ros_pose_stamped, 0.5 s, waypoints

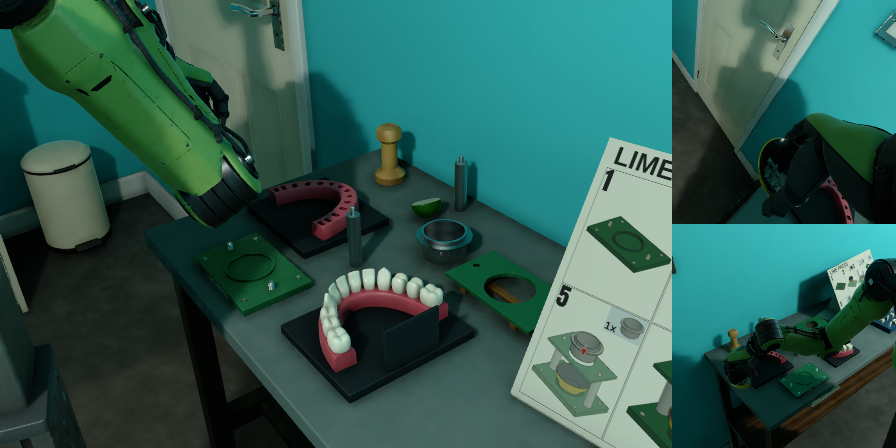R 437 -334 143, 0 0 -100, 63 -78 0, 81, tips 15 -2 125, 21 96 126, 4 93 125, -13 90 122. Base. Camera -680 -273 589, 83 -22 -51, -29 -95 -7
pose: {position: {x: 0.4371, y: -0.3343, z: 0.1431}, orientation: {x: -0.943, y: -0.333, z: 0.001, w: 0.002}}
gripper: {position: 0.0810}
thumb: {thumb_x: 0.0148, thumb_y: -0.0018, thumb_z: 0.1245}
index: {index_x: 0.0211, index_y: 0.0956, index_z: 0.1258}
middle: {middle_x: 0.0037, middle_y: 0.0928, middle_z: 0.1255}
ring: {ring_x: -0.0126, ring_y: 0.0897, ring_z: 0.1216}
base: {forward: 0.0000, left: 0.0000, turn_left: 0.000}

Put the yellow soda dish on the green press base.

pose: {position: {x: 0.4338, y: -0.3341, z: 0.1450}, orientation: {x: -0.943, y: -0.333, z: -0.002, w: 0.002}}
gripper: {position: 0.0663}
thumb: {thumb_x: 0.0148, thumb_y: 0.0079, thumb_z: 0.1256}
index: {index_x: 0.0203, index_y: 0.0902, index_z: 0.1265}
middle: {middle_x: 0.0040, middle_y: 0.0877, middle_z: 0.1253}
ring: {ring_x: -0.0125, ring_y: 0.0882, ring_z: 0.1216}
base: {forward: -0.0990, left: 0.0044, turn_left: -0.092}
